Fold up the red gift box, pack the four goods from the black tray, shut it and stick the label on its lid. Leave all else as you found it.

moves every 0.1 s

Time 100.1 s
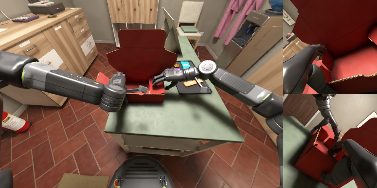C551 R528598343452587513413451500054t515512624i524584625m506580625r490541564l478539557e620570280 L480598338502594534519533408096t515526615i521380616m504379617r488379613l471383592e411532298 E500541

R496518500496500490500i500495500
R495517500496500488500t500501500
R495515500496500487500l500500502
R494513500496500487500
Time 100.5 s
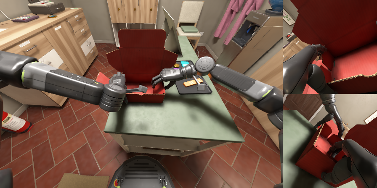C551 R528599343466593513406465502049t515515625i524579625m506579625r490538564l479539559e618565283 L480598338502594534519533408096t515526615i521380616m504379616r488379613l471383592e410532298 E500541

R495512500496499490500r501500508l500500501e491489511
R495512499496499494500r501500508 Lm499510504
R496511499
Rr500501509
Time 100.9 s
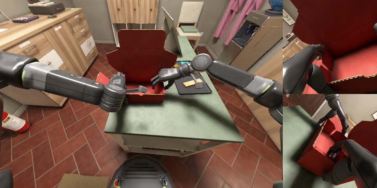C551 R528600343474596512403474502049t515515625i524579625m506579625r491537563l478539560e617561285 L480598338502594534519533408096t515527615i521380616m504379616r488379613l471383592e410532298 E500541

R497508499497499503500t500505500i500495500m500495500r499503505
R499503499497499509500r499504504 Lt501500500
R501501499498499511500t500505500i500495500m500495500
R502500499498499508500t500499500i500496500m500495500
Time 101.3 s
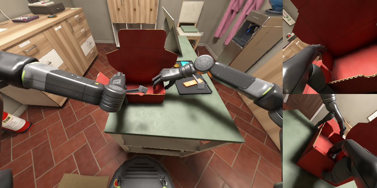C551 R528599342466593511406465502042t515518625i524575625m506574625r490540564l478539560e618564283 L480598338502594535519534408096t515527615i521380616m504380616r488379613l471383592e410532298 E500541

R502500500499499502500t500499500i500496500m500495500
R501501500499500495500i500496500m500495500
R501502500499500490500i500491500m500495500r500500501
R501501500499500488500t501504499i499500500m500499499 L498505500
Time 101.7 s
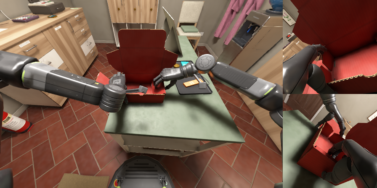C551 R529599342468594511406467502038t515517625i524571625m506570625r490540565l478539560e618563283 L480598338502594535519534408096t515527615i521380616m504380616r488379613l471383592e410532298 E500541

R501501500499500488500t501511498i499498499m500497498r500500499l501500499
R501501500499500489500t502520496i499495498m500494497r500500497l501500497 Lm499508503
R501501500499500489500t502527493i499488497m499488496
R501500500499500490500r500500497l501500497
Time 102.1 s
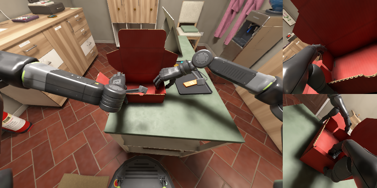C551 R531599342485598510401485502018t516531622i523565624m506564623r490541562l479539557e616558286 L480598338502594535519534408096t515527615i521380616m504380616r488379613l471383592e411532297 E500541

R501499500500500493500t501520493i499489497m500489497r500500497l501500498
Rt501518493i499492498m500492498r500501497l501500498
R499499499500500499500t501518493m500492498l500500498
Rt501518493i499493499m499492498r500501497l500500498
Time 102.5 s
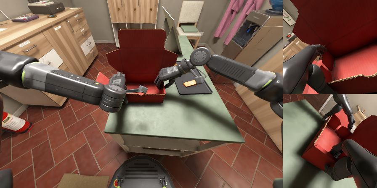C551 R532599342491599510400491502006t516537621i522557623m506557622r490542559l479539555e615556287 L480598338502594535519534408096t515527615i521380616m504380616r488379613l471383592e410532297 E500541

R498501499t501519493i499493499m500492498l500500498
R499503499500500502500i499492498m500491497r500501497l500501498e501501499
R499505500500500503500t502521492m500490497e502502498 Lm499507504
R499507500i499492497l500501499
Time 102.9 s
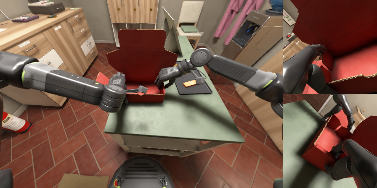C551 R532599342490599510401490502004t516537622i522556624m506556623r490542557l479540552e615556286 L480598338502594535519534408096t515527615i521380616m504380616r488379613l471383592e410532297 E500541

R499509499l500501499 Lm499507503
R499510500m499490496
R499511500
Ri499491497l500501500
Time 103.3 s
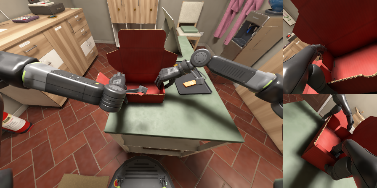C551 R531600343488599510401488502004t516537622i522556623m506556624r490543556l478541551e616557287 L480598338502594535519534408096t515527615i521380616m504379617r488379613l471383592e410532298 E500541

hold
Lt500499500
Lm500508503
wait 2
Rt501511497i499495499m500495498 Lt500501500
Rt500501500i500499500m500499500
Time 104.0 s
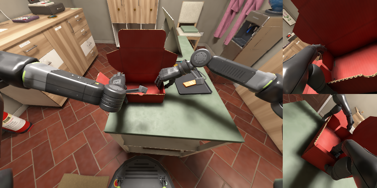C551 R531600343488599510401488502004t516536622i523556624m507556624r490543556l478542551e616557287 L480598338502594535519534408096t515526615i521380616m504379617r488379613l471383592e410532298 E500541

Rt500499500i500501500m500501500 Lm499509502
Rt500499500i500502500m500502500 Lt500501500
Rt500499499i500503500m500503500
Ri500503500
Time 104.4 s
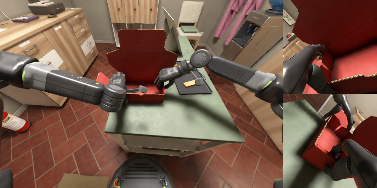C551 R531600343488599511401488502010t516533623i523558624m507558624r490543554l478542551e616557287 L480598338502594534519533408096t515527615i521380616m505380616r488379613l471383592e411532298 E500541

hold
Rr500500502
hold
Lt501500499m498508503
Rr500499503
Lm498508504
R500508499t499495502i501499501m500498501r500497512l501497508 L499498499
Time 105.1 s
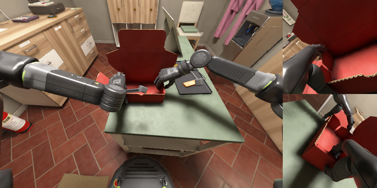C551 R531600343488599511401488502012t516532622i523559624m507559624r490543555l478542551e616557287 L480598338502594534519533408096t515526614i521380616m504380616r488379613l471383592e411532298 E500541

R500507499 L499486499
R500505499m500497501l501498507 L499475498t501500500e495483492
R500505499i500496501m500496501 L499469498t501500500m500499499e496480490
R500505499i500496500m500496500 L495471498500504501500m501494497e486484486
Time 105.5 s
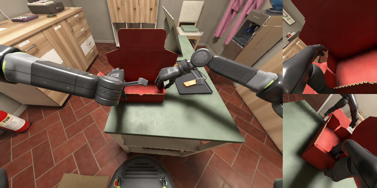C551 R531600342488599511401488502014t515527624i524557626m507556626r491540563l479539559e616557286 L480589337502595532519531407096t515526614i521380616m503386619r488379613l471383592e409527295 E500541

Ri500495500m499500500 L487476500501512502500m501493497e471490477
Rt500502500i500495499m500498499 L480484501501518504500m501495498
Rt501506499i499497499m500496498r499500502 L475487502501520504500
Rt501511498i499495498m500494498r499501500l500500498 L473491502502520504500
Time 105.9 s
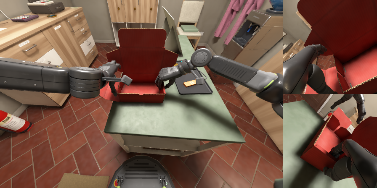C551 R531599342488599511401488502009t515531624i524554626m507555625r490540563l479539559e616556286 L472582338505594533495533406096t515526614i521380616m504380616r488379613l471383592e395525283 E500541

Rt501514496i498494497m499492496r500501498l501500497 L473493502502520503500
Rm499493497r500501497 L473494502502520504500
Rt501512497i499493498m499493497l501501497 L473495502502520504500e470511461
Ri499494498r500501497 L472496502502520504500
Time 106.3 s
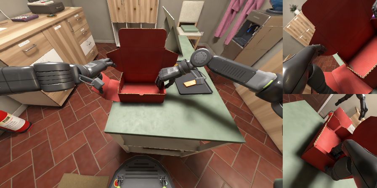C551 R531599342489599510401488502005t515533623i524553625m506553625r490541560l479540556e616556286 L462580339509594533467535412096t515527614i521380616m504380616r488379613l471383592e380530267 E500541

Rl500500498 L473496502501520504500
Rr500501497l500500498 L473497502501519504500e483514471
L474497502502519504500e485518475
Rr499501498l500501498 L474499502502519504500e488520480
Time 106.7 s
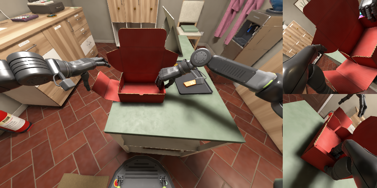C551 R531599342489599510401488502005t515533624i523553625m506553625r490542557l479540554e616556286 L452579339513594532446534423096t515527614i521380616m504380616r488379613l471383592e373535255 E500541

L474498503502520504500e491518485
L474500503502520504500e493518489
Rl500501498 L474500502502520504500
L474501502502520504500
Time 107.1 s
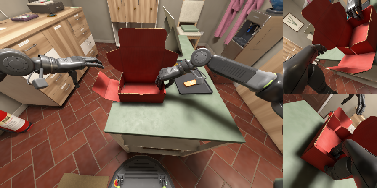C551 R531599342489599510401489502005t515533624i523553625m506553625r490543556l478541552e616556286 L440579341517594530423532444096t515527614i521380616m504380616r488379613l471383592e370542250 E500541

L474501502502520504500
L474503502502521504500
L475504502502521504500
L476505502502521504500
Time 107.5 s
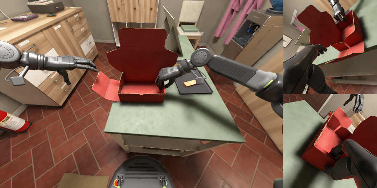C551 R531599342489599510401489502005t515533624i523553625m506553625r490543556l478541551e616556286 L429581342520594528409529469096t515527614i521380616m504380616r488379613l471383592e370545251 E500541

L476507502502520504500
L478511502502520505500
L483517502502520505500e508498520
L489517502502517504500
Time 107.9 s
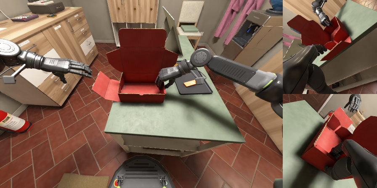C551 R531600342489599510401489502005t515533624i523553625m506553625r490543556l478541551e616556286 L422585343522594525403524493096t515527614i521380616m504380616r488379613l471383592e372545257 E500541

L495510500501510502500
L499503499
hold
hold
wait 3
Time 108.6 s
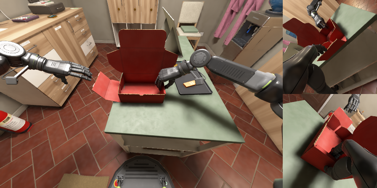C551 R531600342489599510401489502005t515533624i523553625m506553625r490543556l478541551e616557286 L420589343523594524403523502096t515527614i521380616m504380616r488379613l471383592e373546260 E500541

L502499500
hold
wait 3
Lt500498502i501503502m501501501r500505502
Lt501494505i502508506m501505504r499532505l501514509
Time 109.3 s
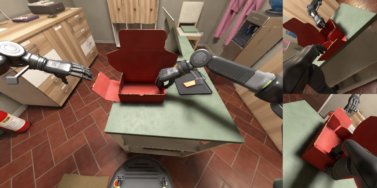C551 R531600342489599510401489502005t515533624i523553625m506553625r490543556l478541551e616557286 L420589343523594524403523502096t515526615i521380616m504380616r488380613l471383592e373546260 E500541

Lt500489507i503511507m502510507r501570485l504550512
Lt500488507i502512507m502512508r502571461l507574488
Lt502491504m501510505r502545453l506561462
Lt500495502l503530458
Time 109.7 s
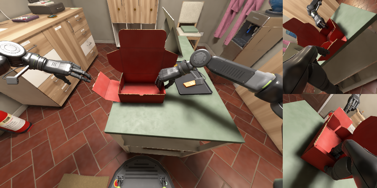C551 R531600342489599510401489502005t515533624i523553625m506553625r490543556l478541551e616557286 L420589343523594524403523502096t516514622i524393624m506392625r489457581l478456586e373546260 E500541

Lr501503486l501504477
Ll501500494
Lr501501497l501500498
Lr500500498l500500498
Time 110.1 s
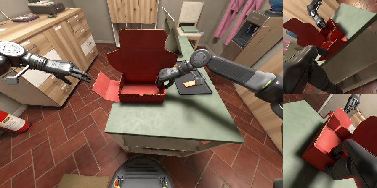C551 R531600342489599510401489502005t515533624i523553625m506553625r490543556l478541551e616557286 L420589343523594524403523502096t515512623i524394624m506394625r490460567l479461562e373546260 E500541

Ll500500498
Ll500500498
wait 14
Rt502513496m500494498
hold
hold
hold
L508508499t500492501i500508501m500506500
L516516498500500499500
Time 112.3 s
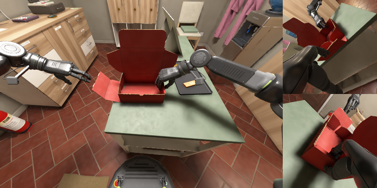C551 R531600342489599510401489502005t515533624i523553625m506553625r490543556l478541551e616557286 L421590343523594524403523502096t515511623i524396625m506395625r490460566l479461560e373546261 E500541

L520522498500500498500t500493501m500506500
L520521499t500495501m500502500
L520521499500500498500t500499500m500503500
L520521498500500498500
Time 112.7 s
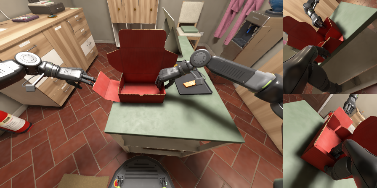C551 R531600342489599510401489502005t515533624i523553625m506553625r490543556l478541551e616557286 L429599343525594523403525502086t515503624i524402625m506401625r490460566l479461560e374549262 E500541

L520521498500500498500
L520519498t500499500i500502500m500503500e503505507
L518510498500500499500e503501507
L516498499t500496500i500503500m500503500e502497504
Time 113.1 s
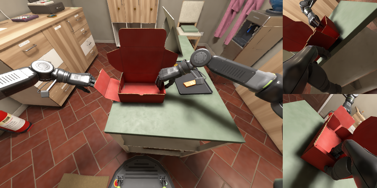C551 R531599342489599510401489502005t515533624i523553625m506553625r490543556l478541551e616556286 L437606342527594523404527502084t516503624i523404625m506404625r490460566l479461560e375551264 E500541

L515486499501500499500t500495500e501494501
L515480499501500498500t500490501i500504501m500504500r500500498l500500498
L516476499500500498500t500486501i500507501m500507500r500500497l501500497
L518477499500500498500r500500497
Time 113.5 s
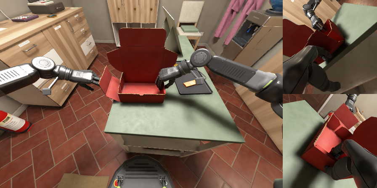C551 R531600342489599510401489502005t515533624i523553625m506553625r490543556l478541551e616556286 L443600342529593524404529502069t516493625i523408626m506409625r490460565l479461558e375549265 E500541

R501504499 L521478499500500498500t500489500i500507500m500506500r500500497l501499497
L524480499500500498500t500494499i500505499m500504500r500500497
L526482499500500498500t499507499i500501499m501499500r500500502l500500502
L527484499500500498500t499507499i500501499m501500500r500499504l500500503
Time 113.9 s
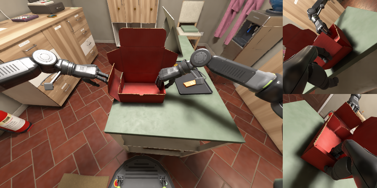C551 R531600342489599510401489502005t515533624i523553625m506553625r490543556l478541551e616556286 L450593342531592524405531502052t516483625i523416626m506416625r490460562l479460556e377546267 E500541

L529487499500500498500m501499500
L529490498500500498500t500499500i500502500m500502500r500500502l500500502
L524491499500500496500t500495500i500501500l500501501
L519491499500500493500t501490500i500503500m499504500r500500498l500500498e503509506
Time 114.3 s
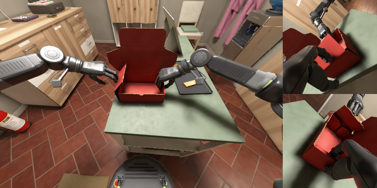C551 R531600342489599510401489502005t515534623i524553625m506553625r490543556l478541551e616556286 L462587342534591523406535502056t515489624i523419625m507416625r490460566l479461560e379545271 E500541

L515493499500500492500t501486499i500505500m500506499r500500497e500515502
L514495499500500492500t501490499m500506499r500500497l501499497e500518502
L515497499500500492500t499504500i501499500m500502500r500500502l500500502e502518504
L516501499500500491500t499508501i501496501r500500502e502520503
